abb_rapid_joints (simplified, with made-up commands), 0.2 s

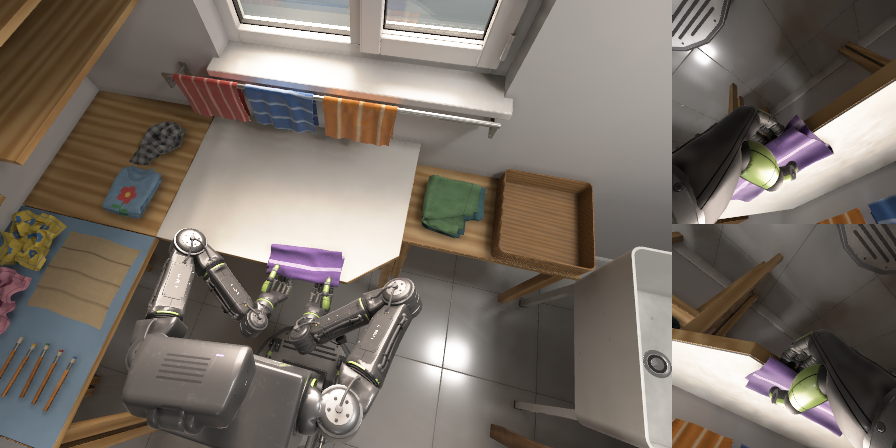R joints 73 20 -122 138 9 -109 -56, 362 -88 808, 100 1 -3, -3 1 -100, 30, tips 15 24 124, 21 69 126, 4 70 125, -12 69 122, -28 71 109. L joints 74 21 -122 138 10 -108 -57, 365 90 811, 100 -1 -4, 4 0 100, 32, tips 15 -26 123, 21 -71 125, 4 -75 125, -13 -70 122, -27 -72 110. Torso joints 331. Base. Camera 148 -242 1887, 36 16 -92, 25 -97 -7
T_ROB_R: MoveAbsJ [73.3,20.1,-122.5,138.1,8.6,-109.0,-56.4], v10, fine, tool0;
T_ROB_R: g_MoveTo 30.3;
T_ROB_R: Set_thumb [15.2,24.4,124.1];
T_ROB_R: Set_index [20.9,69.4,125.6];
T_ROB_R: Set_middle [4.2,69.9,125.3];
T_ROB_R: Set_ring [-12.4,69.2,121.9];
T_ROB_R: Set_little [-27.7,71.3,109.1];
T_ROB_L: MoveAbsJ [74.4,20.7,-122.1,138.3,10.1,-108.0,-56.5], v10, fine, tool0;
T_ROB_L: g_MoveTo 31.7;
T_ROB_L: Set_thumb [15.2,-26.2,122.8];
T_ROB_L: Set_index [20.8,-71.1,124.6];
T_ROB_L: Set_middle [3.8,-74.7,124.5];
T_ROB_L: Set_ring [-12.5,-70.4,121.8];
T_ROB_L: Set_little [-27.1,-72.0,109.5];
Set_torso [330.7];
Set_base [0.0,0.0,0.0];

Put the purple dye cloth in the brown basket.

T_ROB_R: MoveAbsJ [73.3,20.1,-122.4,138.2,8.8,-109.1,-56.4], v10, fine, tool0;
T_ROB_R: g_MoveTo 22.2;
T_ROB_R: Set_thumb [15.2,24.4,125.1];
T_ROB_R: Set_index [20.9,69.4,124.6];
T_ROB_R: Set_middle [4.2,68.9,125.3];
T_ROB_R: Set_ring [-12.4,70.2,121.9];
T_ROB_R: Set_little [-27.7,72.3,109.1];
T_ROB_L: MoveAbsJ [74.6,20.7,-122.1,138.3,9.9,-108.1,-56.6], v10, fine, tool0;
T_ROB_L: g_MoveTo 22.1;
T_ROB_L: Set_thumb [16.2,-32.2,121.8];
T_ROB_L: Set_index [20.8,-65.1,123.6];
T_ROB_L: Set_middle [3.8,-70.6,124.5];
T_ROB_L: Set_ring [-12.5,-67.4,121.8];
T_ROB_L: Set_little [-27.1,-70.0,109.5];
Set_base [0.2,-0.1,0.0];
